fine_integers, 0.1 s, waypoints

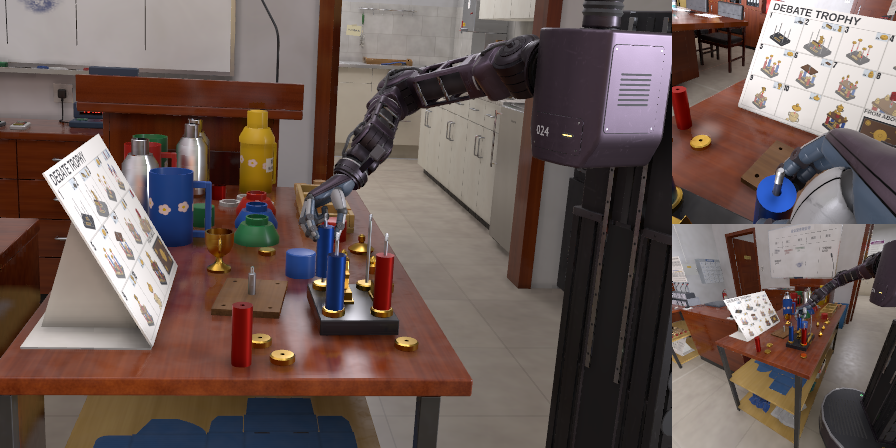R 448 -197 888, 14 49 -86, 96 -29 -1, 23, tips 14 21 104, 20 56 106, 5 56 105, -9 36 47, -18 35 43. Base. Camera 1051 1065 1245, -43 -87 -23, -90 43 5
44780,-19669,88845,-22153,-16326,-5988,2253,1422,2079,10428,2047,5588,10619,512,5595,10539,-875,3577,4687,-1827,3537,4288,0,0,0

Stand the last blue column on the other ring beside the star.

44598,-19698,87733,-22175,-16314,-5974,866,1422,2523,10278,1996,5032,10469,512,5239,10386,-796,3502,4718,-1778,3495,4303,15,52,-1
